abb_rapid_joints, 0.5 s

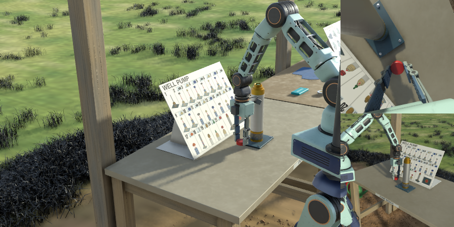R joints -7 45 -1 106 1 29 92, 506 49 860, 1 0 -100, -100 -7 -1, 41. Torso joints 423. Base. Camera -872 1195 1656, 81 -46 -35, -51 -86 -4
MoveAbsJ [-6.8,44.7,-0.8,106.3,0.6,28.7,91.8], vmax, fine, tool0;
g_MoveTo 40.8;
Set_torso [422.7];
Set_base [0.0,0.0,0.0];

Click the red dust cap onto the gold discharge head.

MoveAbsJ [-6.5,32.0,-1.8,105.8,1.0,42.2,90.3], vmax, fine, tool0;
g_MoveTo 32.0;
Set_base [0.0,-0.2,0.0];
